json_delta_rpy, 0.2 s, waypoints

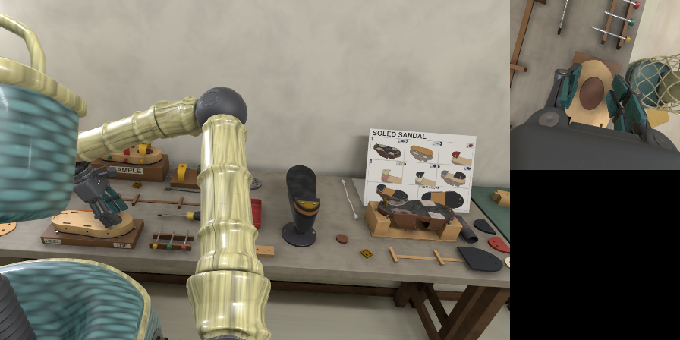R 662 124 93, -2 -44 -90, -100 7 -1, 54. Base. Camera -153 -215 787, 84 -9 -53, -6 -100 7

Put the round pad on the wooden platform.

{"arm": {"position": {"x": 0.7, "y": -0.1, "z": 12.8}, "rotation": {"roll": 0.0, "pitch": 0.0, "yaw": 0.8}}, "base": {"forward": -0.1, "left": 0.0, "turn_left": 0.0}}
